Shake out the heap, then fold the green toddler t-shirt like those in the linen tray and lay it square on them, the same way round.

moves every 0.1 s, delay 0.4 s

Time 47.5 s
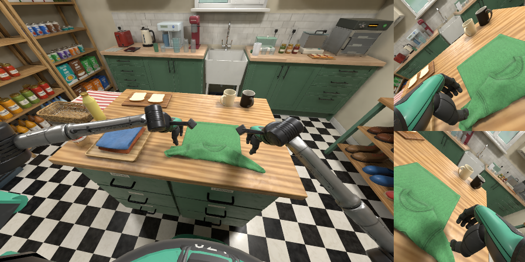C545 R555610338498600495517506598040t515519624i521574625m504574626r487575622l472576610e598587253 L481610348501600494490494401040t515481625i521425626m504426625r487425622l472424609e402554292 E509543

R493504505496503501500e496493512 L508505503
L503501501499499500500
hold
R501499500500500500500
hold
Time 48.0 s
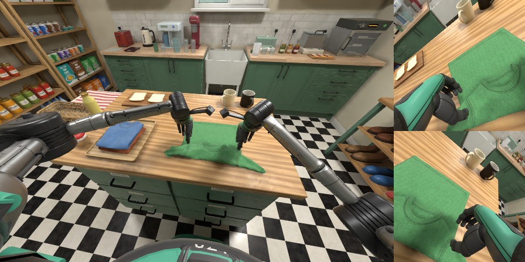C545 R546614345494597475526526593040t515519624i521574625m504574626r487575622l472576610e592582266 L490614352500597474500474403040t515481625i521425626m504426625r487425622l472424609e415556300 E509543

R500500500 L500500500
L500500500499500500500
L498502499497499500500
L497504499494497500500
L496508499492496500500
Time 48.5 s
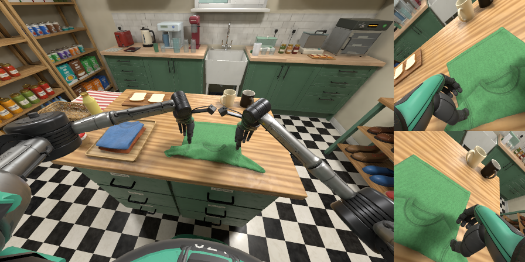C545 R546614345493597475526526593040t515519624i521574625m504574626r487575622l472576610e592582267 L491614352500597474500474403040t515481625i521425626m504426625r487425622l472424609e415556300 E509543

L496510500490496500500
L496513499491496500500
L497514499493497500500
L498514499496498500500
L499513498
